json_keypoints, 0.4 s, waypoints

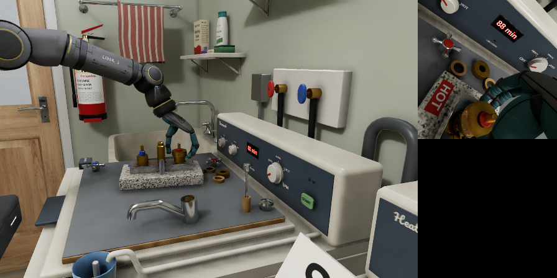R 588 156 95, -14 5 -99, 91 -38 -15, 46, tips 12 10 105, 20 68 106, 5 68 106. Base. Camera 414 -615 335, 31 92 -25, 95 -32 0
{"arm": {"points": [605.0, 149.9, 213.5, 558.0, 168.4, 99.8, 617.8, 143.2, 89.9], "thumb": [12.3, 9.5, 104.6], "index": [20.4, 67.9, 105.6], "middle": [4.8, 67.7, 105.7]}, "base": [0.0, 0.0, 0.000]}

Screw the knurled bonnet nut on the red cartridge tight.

{"arm": {"points": [601.1, 166.8, 214.6, 560.9, 136.2, 100.6, 613.9, 176.2, 91.0], "thumb": [12.3, 9.8, 104.6], "index": [20.4, 69.0, 105.6], "middle": [4.8, 68.9, 105.6]}, "base": [0.0, -0.1, 0.000]}
